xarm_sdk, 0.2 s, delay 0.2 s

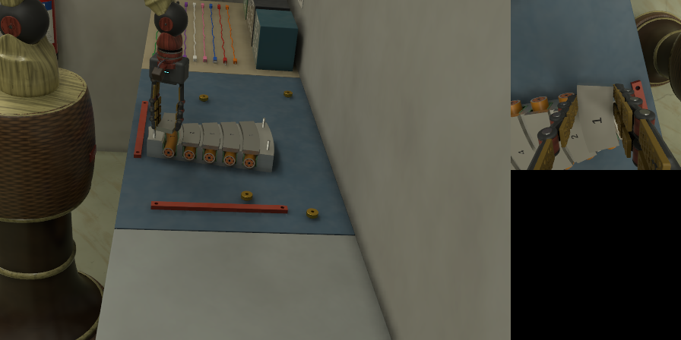R 419 -64 136, -1 0 -100, -99 15 1, 45. Base. Camera 641 -1599 935, 1 86 -51, 99 4 10
arm.set_servo_cartesian([419.0, -63.7, 135.9, 179.6, -0.1, -98.9])
arm.set_gripper_position(293)
base.move(0.0, 0.0, 0.0)

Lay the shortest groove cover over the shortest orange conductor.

arm.set_servo_cartesian([424.8, -52.8, 102.9, 179.7, 0.3, -97.2])
arm.set_gripper_position(219)
base.move(0.0, 0.1, 0.0)
